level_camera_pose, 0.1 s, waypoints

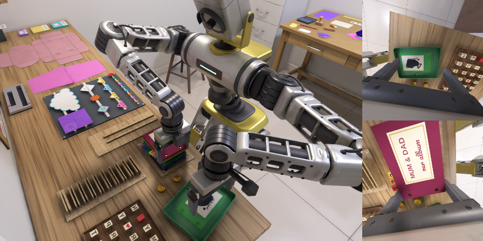R -30 647 536, 0 100 0, 81 0 59, 100. L 77 568 320, 0 100 0, -81 0 -59, 110. Base. Camera 697, 0 68 73, 100 0 0
R493662384500600500581500559100 L519642330500600500419500441110 B500500500

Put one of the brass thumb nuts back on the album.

R493664384500600500581500559080 L519642330500600499419500441110
